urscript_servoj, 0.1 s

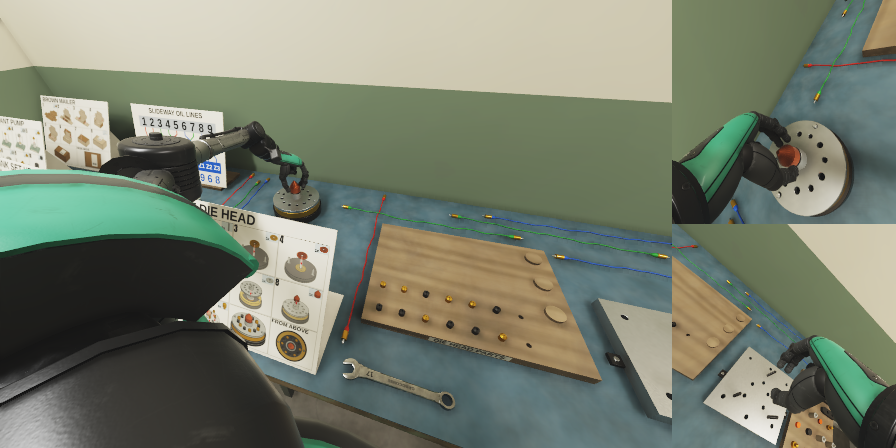R joints 70 47 -40 76 73 -81 -13, 601 -301 307, 1 0 -100, 87 50 1, 31, tips 15 23 124, 24 70 125, 6 70 125, -10 40 66, -21 39 60. L joints 69 70 -80 39 124 -51 -55, 490 653 104, 0 1 -100, -99 15 1, 38, tips 16 -21 124, 24 -73 126, 6 -73 125, -10 -42 57, -22 -42 52. Torso joints 372. Base. Head 43 40. Camera 71 58 559, 54 52 -66, 69 -73 -2
servoj([1.2253, 0.8219, -0.7060, 1.3178, 1.2815, -1.4090, -0.2184]) # right
rq_move(172) # right
set_thumb([0.015, 0.023, 0.124]) # right
set_index([0.024, 0.070, 0.125]) # right
set_middle([0.006, 0.070, 0.125]) # right
set_ring([-0.010, 0.040, 0.066]) # right
set_little([-0.021, 0.039, 0.060]) # right
servoj([1.1961, 1.2224, -1.3995, 0.6761, 2.1670, -0.8941, -0.9528]) # left
rq_move(155) # left
set_thumb([0.016, -0.021, 0.124]) # left
set_index([0.024, -0.073, 0.126]) # left
set_middle([0.006, -0.073, 0.125]) # left
set_ring([-0.010, -0.042, 0.057]) # left
set_little([-0.022, -0.042, 0.052]) # left
set_torso([0.372])
set_base([0.000, 0.000, 0.0000])
set_head([0.7576, 0.7054])

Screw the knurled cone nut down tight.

servoj([1.1963, 1.2238, -1.4005, 0.6782, 2.1654, -0.8934, -0.9505]) # left
rq_move(150) # left
set_thumb([0.016, -0.020, 0.124]) # left
set_index([0.024, -0.075, 0.126]) # left
set_ring([-0.010, -0.041, 0.064]) # left
set_little([-0.022, -0.041, 0.055]) # left
set_base([0.000, 0.000, 0.0001])
